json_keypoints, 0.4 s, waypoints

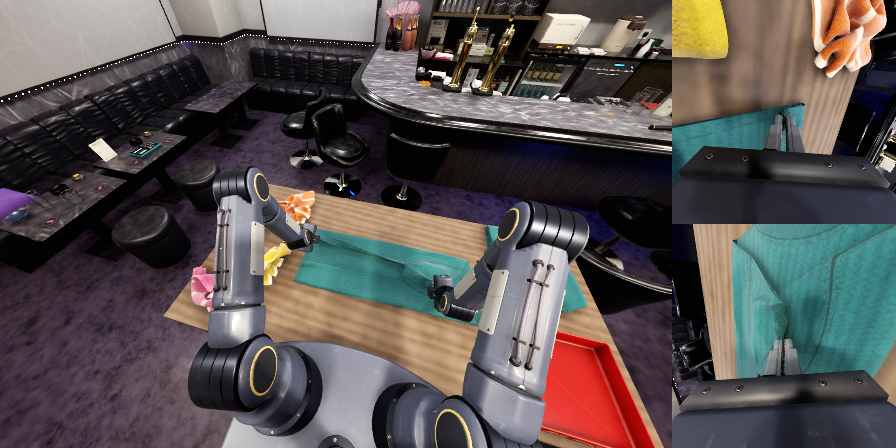R 487 -246 38, 64 0 -77, -76 -21 -62, 2. L 598 259 31, 64 0 -77, 77 0 64, 5. Base. Camera 49 19 818, 62 16 -76, 25 -97 0
{"right": {"points": [410.4, -246.0, 130.5, 495.1, -244.0, 44.8, 478.3, -248.6, 30.9]}, "left": {"points": [522.0, 258.9, 123.4, 608.1, 259.0, 38.8, 588.7, 259.1, 22.8]}, "base": [0.0, 0.0, 0.000]}

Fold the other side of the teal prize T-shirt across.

{"right": {"points": [410.4, -246.0, 127.4, 494.8, -244.4, 41.5, 479.7, -248.5, 28.9]}, "left": {"points": [521.3, 259.4, 121.8, 608.5, 259.2, 38.3, 588.0, 259.3, 21.2]}}
